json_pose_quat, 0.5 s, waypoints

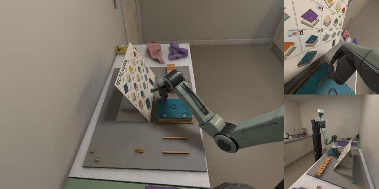R 543 -426 66, 1 -4 -100, 30 -95 4, 1, tips 22 41 129, 24 68 131, 8 53 83, -13 50 74. Base. Camera 499 372 817, 15 -73 -67, -99 -12 -8
{"arm": {"position": [0.543, -0.426, 0.066], "rotation": [0.021, 0.988, 0.152, 0.004], "gripper": 0.001, "thumb": [0.022, 0.041, 0.129], "index": [0.024, 0.068, 0.131], "middle": [0.008, 0.053, 0.083], "ring": [-0.013, 0.050, 0.074]}, "base": [0.000, 0.000, 0.000]}

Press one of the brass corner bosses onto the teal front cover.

{"arm": {"position": [0.546, -0.420, 0.060], "rotation": [0.012, 0.988, 0.155, 0.003], "gripper": 0.000, "thumb": [0.022, 0.043, 0.128], "index": [0.024, 0.065, 0.130], "middle": [0.008, 0.053, 0.082]}}
